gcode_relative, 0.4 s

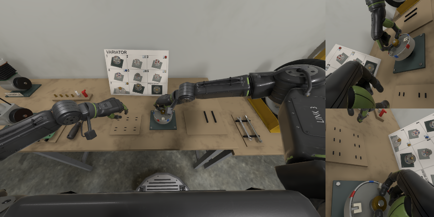R 465 -7 863, 0 0 -100, 58 81 0, 13, tips 15 27 106, 19 66 108, 6 45 63, -10 43 56, -22 41 51. L 416 197 909, 30 -8 -95, -54 80 -24, 8, tips 15 -31 124, 15 -63 125, 6 -44 74, -10 -40 66, -21 -39 60. Base. Head -1 51. Camera 97 1 1357, 62 -1 -78, -2 -100 0

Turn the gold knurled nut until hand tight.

T1 G91 G1 X0.0 Y0.0 Z0.0 A-0.2 B0.1 C-3.7 S0.0
T1 M100 (thumb) 1.1 0.8 -0.5
T2 G91 G1 X0.0 Y0.0 Z0.0 A0.0 B0.0 C0.0 S7.8
